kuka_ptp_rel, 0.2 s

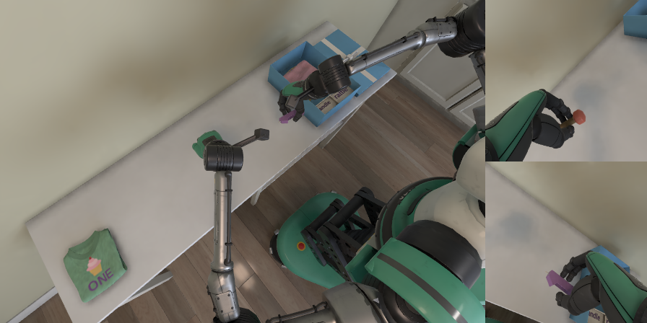R joints 122 22 -103 99 86 -79 82, 502 15 164, -24 2 -97, 97 -7 -24, 26, tips 15 27 124, 24 68 125, 6 69 125, -10 43 56, -22 42 51. L joints 92 71 -71 111 76 -73 31, 535 274 164, -8 0 -100, -98 17 8, 7, tips 15 -37 124, 23 -58 125, 6 -59 125, -10 -43 56, -22 -42 51. Torso joints 197. Base. Camera 316 373 759, 26 -22 -94, -64 -77 1

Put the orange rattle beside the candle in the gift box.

R: PTP_REL {A1 0.07, A2 -0.17, A3 0.03, A4 0.02, A5 0.01, A6 -0.10, A7 0.16}
R: GRIP(11.3)
L: PTP_REL {A1 -0.04, A2 0.28, A3 0.04, A4 0.14, A5 0.12, A6 0.13, A7 -0.10}
L: GRIP(0.0)
SET_base({forward -5.3, left -50.2, turn_left -0.08})
